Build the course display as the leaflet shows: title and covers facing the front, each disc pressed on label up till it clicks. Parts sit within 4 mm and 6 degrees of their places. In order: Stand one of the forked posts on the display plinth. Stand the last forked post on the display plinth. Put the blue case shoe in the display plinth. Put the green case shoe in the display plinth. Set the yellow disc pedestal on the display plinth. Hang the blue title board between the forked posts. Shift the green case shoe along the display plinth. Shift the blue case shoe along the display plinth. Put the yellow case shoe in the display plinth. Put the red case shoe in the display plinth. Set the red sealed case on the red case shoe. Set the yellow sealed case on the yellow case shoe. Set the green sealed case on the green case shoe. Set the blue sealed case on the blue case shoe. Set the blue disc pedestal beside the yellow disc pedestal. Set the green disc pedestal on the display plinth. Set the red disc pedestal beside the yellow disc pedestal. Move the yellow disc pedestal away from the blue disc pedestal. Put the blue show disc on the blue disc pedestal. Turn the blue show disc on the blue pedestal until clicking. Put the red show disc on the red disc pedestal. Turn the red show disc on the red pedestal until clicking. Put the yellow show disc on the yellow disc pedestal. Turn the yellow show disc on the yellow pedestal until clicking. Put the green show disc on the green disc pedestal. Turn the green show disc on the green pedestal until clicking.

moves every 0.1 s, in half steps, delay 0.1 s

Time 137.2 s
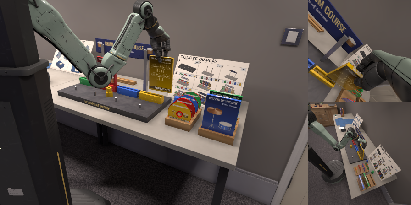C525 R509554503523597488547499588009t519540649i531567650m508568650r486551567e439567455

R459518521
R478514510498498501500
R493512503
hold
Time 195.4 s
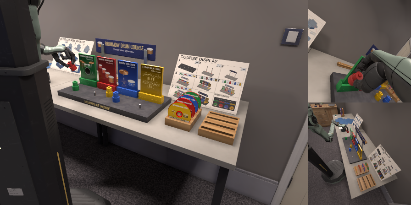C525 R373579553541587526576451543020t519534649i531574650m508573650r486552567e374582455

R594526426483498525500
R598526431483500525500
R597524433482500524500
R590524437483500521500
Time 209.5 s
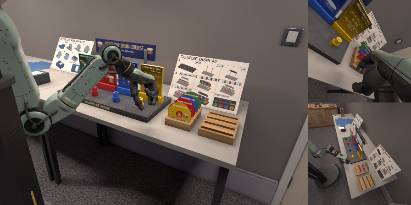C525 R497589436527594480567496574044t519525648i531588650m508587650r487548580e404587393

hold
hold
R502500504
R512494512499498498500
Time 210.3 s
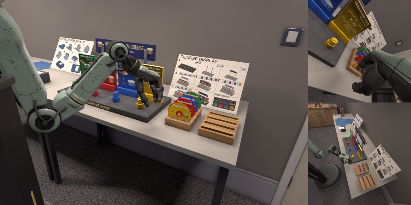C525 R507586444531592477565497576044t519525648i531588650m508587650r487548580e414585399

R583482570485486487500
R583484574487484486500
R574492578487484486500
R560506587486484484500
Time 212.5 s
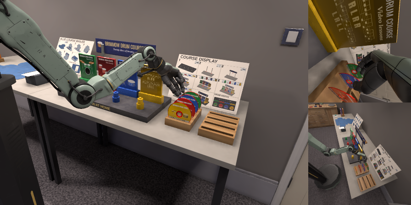C525 R538591481555576467546505589030t520530649i531579650m508580650r487548580e433573421

R506510495t500504500i500496500m500495500
R512518492t500504500i500495500m500495500
R516522491t500504500m500495500
R516522491t500504500i500496500m500495500
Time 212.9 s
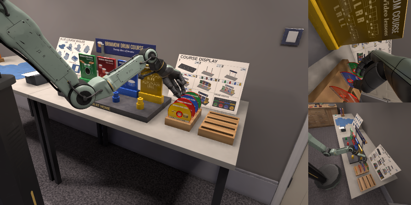C525 R540595480555576467546505588020t520535649i531573650m508574650r487548580e434574420

R514518491t500504500i500495500m500495500
R508514494t500504500i500495500m500495500
R504506498t500504500i500495500m500495500
R502500499t499504500i500495500m500495500
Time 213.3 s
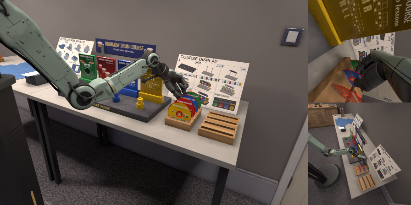C525 R542598478555576467546505589010t520539649i531568650m508568650r487548580e434574419

Rt499504500i500495500m500495500
Rt500504500i500495500m500495500
Rt500505500
Rt500505500
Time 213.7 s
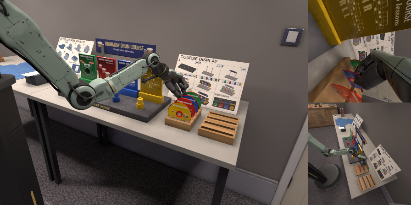C525 R542597478555576467546505589000t519544649i531563650m509562650r487548580e434574419

Rt500502499i499498499
Rt501505498i499496498m499497498r500500498
Rt501509496i498494497m499495497r500500496
Rt501511496i498494498m499494497
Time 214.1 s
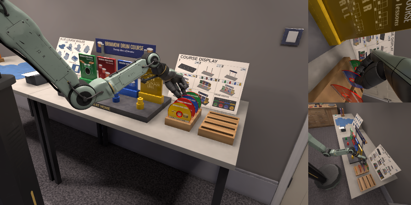C525 R542598478555576467546505589000t519545648i531562650m508562649r487548578e434574419

R498498501m500495498r500500496
R498484501t501510497r500500497
R500468500r500500497
R502456499r500501497
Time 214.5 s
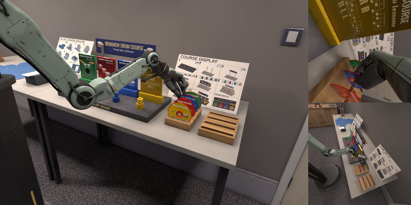C525 R542594478556576467546504589000t519545648i530561650m509561649r487548574e435573420

R499450498
R495434498498498501500m499496498r500501497
R488420499496494500500
R472420497494488496500r500501497
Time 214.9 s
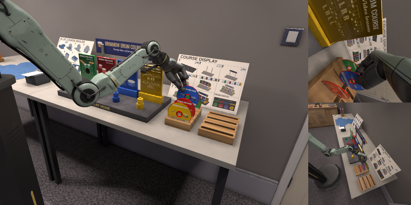C525 R541580478556576467544506590000t519545648i530561650m508561649r487550570e438571422

R455428494490482492500
R436448490484474490500
R420468489481466487500r500502499
R399488491470458483500
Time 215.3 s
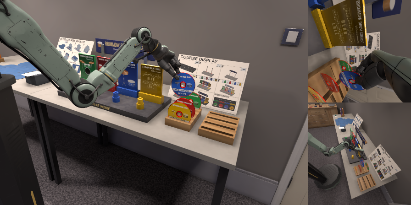C525 R528568476569568473526512596000t519545648i530561650m508561649r487551568e432574420

R382502497460452481500
R375516505452452482500
R375524511448456482500
R379530519443458482500
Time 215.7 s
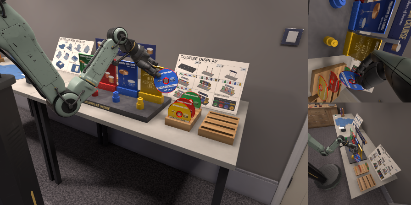C525 R503569478586548481496542591000t519545648i530561650m508561649r487552568e415582414

R380534522441460483500
R381538524442460480500
R382540526444458479500
R382542526443456478500
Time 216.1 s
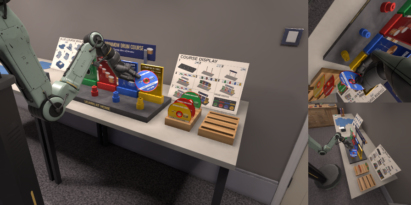C525 R477576484596528494481577561000t519545648i530561650m508561649r487552568e402585410

R386546526443454478500
R392548528448452478500
R396550528451452479500
R410552524458456480500
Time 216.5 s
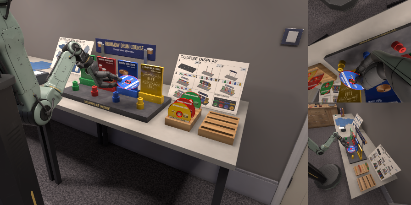C525 R453585491597514520483597518000t519545648i530561650m508561649r487552568e394587403

R427552518466464483500
R453546513478476490500
R477540506487488495500
R493528503
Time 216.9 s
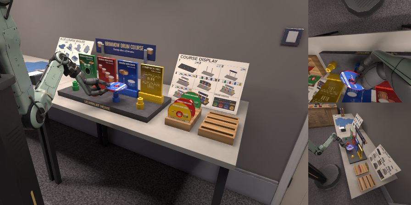C525 R442595495593510536491600497000t519545648i530561650m508561649r487552568e392587399

R498516501498498501500
hold
Rt500510497
R500500500
hold
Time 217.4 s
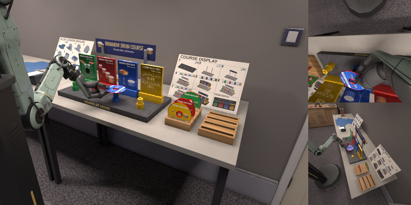C525 R441597495592511537490599496000t519545648i530561650m508561649r487552568e392587398

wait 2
R500500500501500502500
R498502501499500503500
R498510501
R500516500
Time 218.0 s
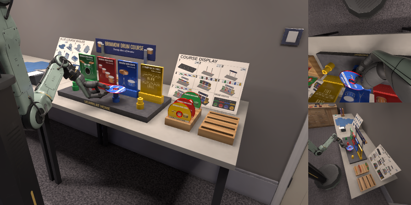C525 R441598495592512537489599495000t519545648i530561650m508561649r487552568e392587398

R500518500
R500516500
hold
hold
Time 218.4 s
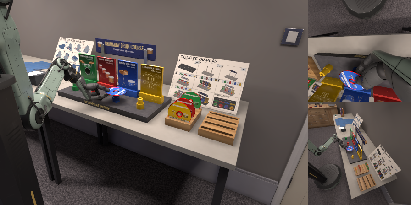C525 R441602495592512537489599495000t519545648i530561650m508561650r487552568e392587397

hold
R499500498t500505499i500498499m500498499
Rt500501500i500499500m500499500
R497500499t500499500i500501500m500501500
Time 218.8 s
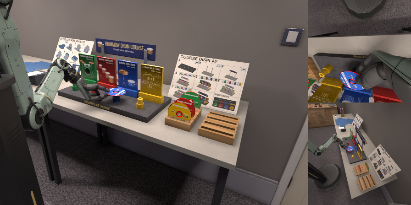C525 R441602495592512537489599495000t519545648i530562650m508562650r487552568e392587397

R497500499
R497500499t500499500i500501500m500501500
R495500498i500502500m500501500
R487502495t500495500i500505500m500505500r500500501
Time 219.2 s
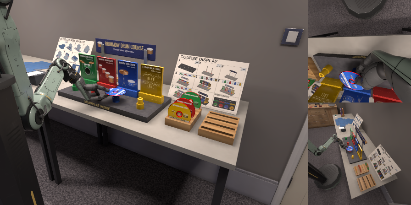C525 R440602494592512537489599495001t519543649i530563650m508563650r487552568e392587397

R478502490t500491500i500511500m500512500r500498505
R470502487t501489500i500513500m500514500r500499506
R468500488501500502500t501488500i500514500m500514500r500499506
R464492493508506507500t501488500i500513500m500512500r500499506
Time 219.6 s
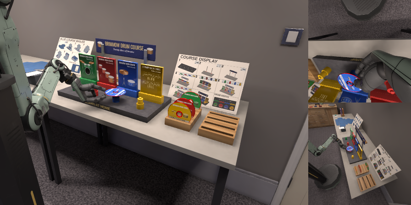C525 R434602492592512537489599496025t519532649i530576650m508577650r487551573e392587395

R462484498516514517500t500488500i500512500m500512500r500498505
R472476511523522527500i500509500m500509500r500498504
R485468520529530535500t500496500
R496460530534536541500r500500502
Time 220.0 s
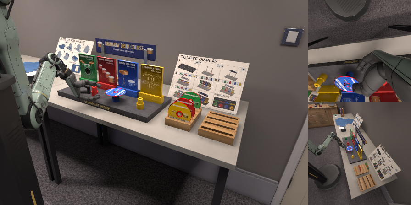C525 R428598493594524525471595515049t519521649i530589650m508589650r487548579e391587400

R505456535537540547500t500501500r500500501
R518460534535542552500
R528466533530542555500
R538472531524540557500t500501500
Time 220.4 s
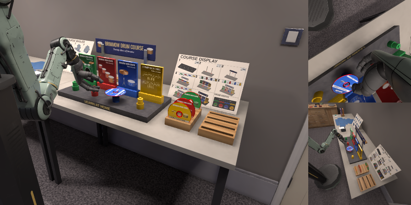C525 R431590500583555507450570550048t519522649i530589650m508590650r487549580e394584415

R547480525521538561500
R553490515518536562500
R558496506515534561500
R560504497513534558500
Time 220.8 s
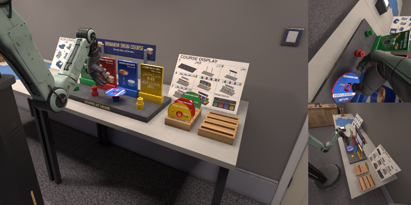C525 R440589503550586497443536574048t519523649i530589650m508590650r487549580e407580424

R559512488511532557500
R552516485512530554500
R548518485511528548500
R537520485508520536500
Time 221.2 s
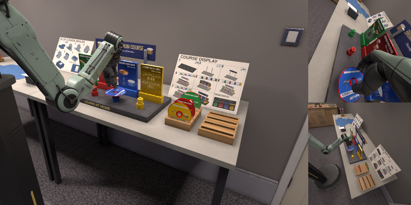C525 R450592500511599498453507588048t519523649i530589650m508590650r487549580e418579420

R524522491505512524500
R511522495503508512500
R504522498
R500520500
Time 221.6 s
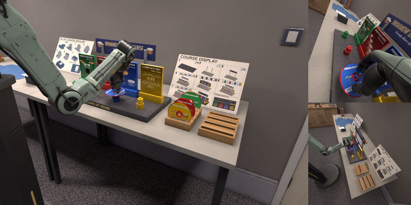C525 R453597499499600501459499591048t519522649i530589650m508590650r487549580e419580417

R500518500
R500522500i501501500
R500522500
R498520501498510501500
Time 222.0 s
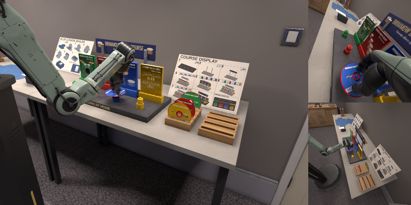C525 R453598499500600501459499591048t520522648i531589650m508590650r487549580e419580417

R498516501498526501500
R497512499498546501500
R497510499498560501500
R497510499499568498500
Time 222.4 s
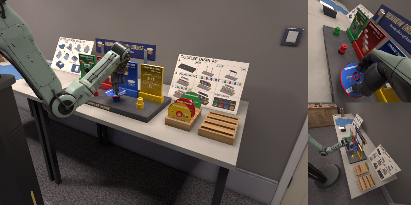C525 R453598499499600500489500599048t518522648i531589650m508590649r487549580e414582413

R497510499499570498500t502501501m500501501
R497510499500570500500i500502501
R498510501500570500500
R498510501499570498500
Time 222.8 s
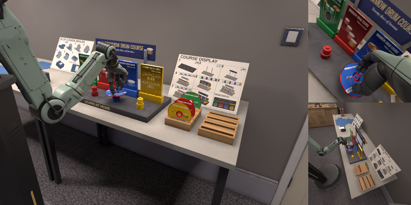C525 R453597499499600500541500591048t519522649i531590650m508589650r487549580e406585408

R498510501499570498500t502501500i499501500
R498510501499570498500
R498510501497570499500
R499510503497570499500
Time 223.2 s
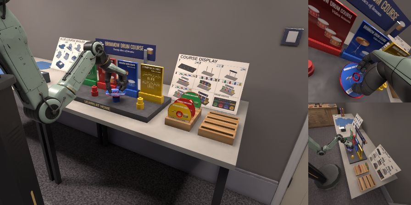C525 R453597499499600501581500558049t520522649i530590650m508590650r487549580e402585410

R499510503497568499500
R498510501497558499500
R499510503497546499500i501500500m500502501
R500500500498528501500t501502499
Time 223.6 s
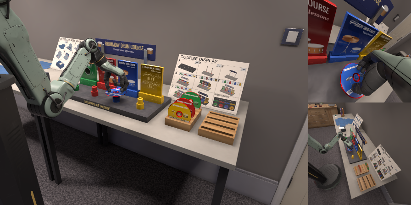C525 R453597499500600501598500518048t519522649i530590650m508589650r487549580e402583418

R500488500
R500484500
Rt499499500m500500499
Rm500499499
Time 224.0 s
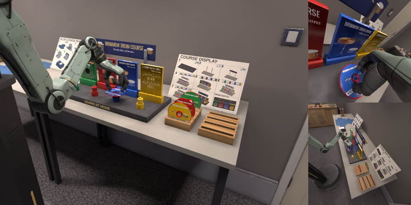C525 R453595499499600500599501514047t520524648i531590650m508591650r487549580e402582420

hold
Ri500499500
R507492497497498497500t500503500i500495500m500496500
R516480488493494494500t500507500i500492500m500493500
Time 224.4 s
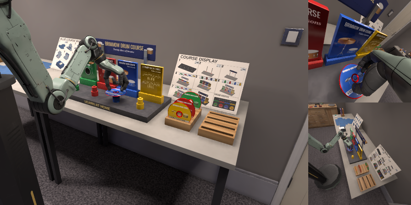C525 R453595499500600499599500515046t520523648i531588650m508589650r487549580e402582420

R532474474487488491500t500510500i500490500m500490500
R552476460477480484500t500510500i500494500m500490500
R571478449470474478500t500503500i500494500m500495500
R585482441464468475500t500502500m500496500
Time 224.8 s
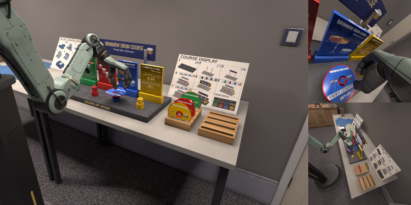C525 R465589490512598485595493529026t520534648i531579650m508578650r487549580e405582419

R592488438461466472500t500499500i500499500m500499500
R596496440460464470500t500504499i499498499m500497499r500500499
R601508447457462469500t500501500i499500500m500499500r500499500
R604520454456462467500i500499500r500499500
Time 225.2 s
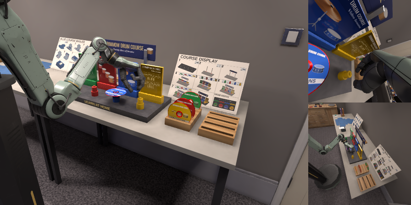C525 R487588476539584463581488557022t520535648i530576650m508576649r487548579e406584413

R607530468453462465500t500503500i500498500m500499500r500500499
R607538484452460463500t500500501i501500500m500501500r500501500
R598540499454462466500t500501500i500501500
R587540508458466471500r500500501
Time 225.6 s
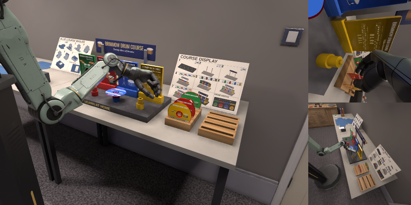C525 R511594471568555452560496580022t520536649i531576650m508576650r487549579e407585407

R569532510469474477500
R548526504480480485500
R530516499490488492500
R518510496
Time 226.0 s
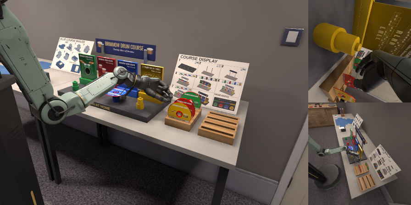C525 R524598472580537454548505588022t520536648i531577650m508577650r487548580e409584407

R508504498
hold
hold
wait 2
R510508493t500501500i500498500m500498500
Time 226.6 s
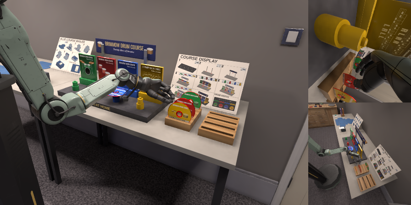C525 R525599472581537455547505588022t520536648i531577650m508577650r487548580e410584407

R521512488t500504500i500495500m500495500
R526514486
R526512486i500495500m500495500
R523510487t499503500i500495500m500495500
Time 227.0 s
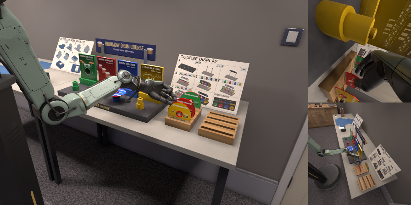C525 R529601469581537454547505588014t520539648i531572650m508573650r487548580e411584407

R516506491t499503500i500495500m500495500
R508504494t500503500i500495500m500495500
Rt500504500i500494500m500495500
Ri500494500m500495500
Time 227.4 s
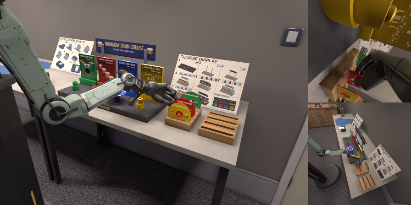C525 R532603468581537455547505588005t519543648i531567650m508567650r487548580e412584407

Rt500504500m500496500
Rt500504500i500498499
R500500500t500502499i499497499m500499499
Rt501506498i499495498m500498498r500500498
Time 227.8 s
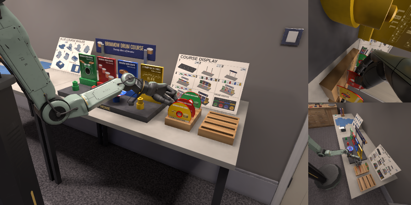C525 R532603468581537455547505588000t519545649i531563650m508563650r487548580e412584407

Rt501510496i498493497m499496497r500500496
R500498500
R500484500t501510497i498494498m500496499r500500496
R500468500r500500497
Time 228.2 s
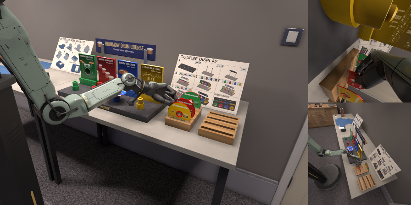C525 R533601468581537455547505588000t519546648i531562650m508562649r487548576e412584407

R500458500r500500497
R496456502m499496498r500501497
R475466507494496501500
R451476514484490499500r500501497
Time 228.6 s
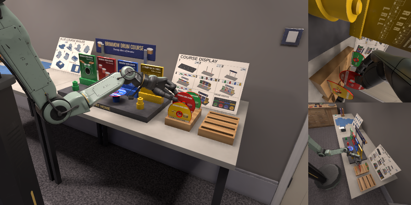C525 R530593468581537455546506589000t519546648i530562650m508562649r487549572e412584407

R426478521477484497500
R407476528472482497500r500501497
R393478532470480496500
R388478534465478496500
